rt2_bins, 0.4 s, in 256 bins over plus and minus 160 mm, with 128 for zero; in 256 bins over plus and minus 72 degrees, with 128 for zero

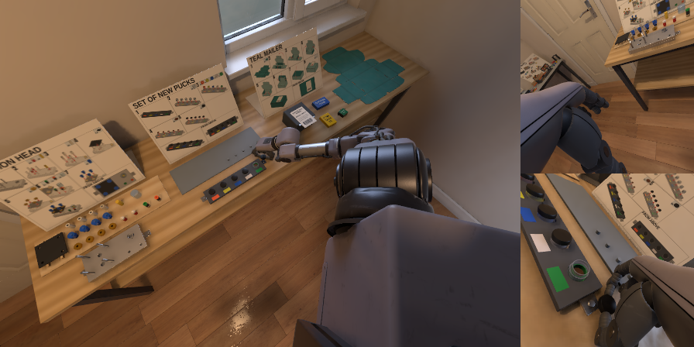R 292 -569 -3, 0 0 -100, 98 -18 0, 13, tips 15 27 107, 22 64 109, 5 45 63, -12 42 56, -28 39 52. L 320 310 187, 0 0 -100, -100 0 0, 96, tips 15 12 123, 26 -105 124, 5 -106 125, -16 -106 122, -40 -102 103. Base. Camera 176 -61 865, 11 -43 -89, -97 -25 0

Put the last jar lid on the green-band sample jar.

0 139 144 151 128 125 153 255 128 128 128 128 128 128 128 128 128 128 128 128 128 128 128 128 128 128 128 128 128 0 128 128 128 128 128 128 128 128 128 128 128 128 128 128 128 128 128 128
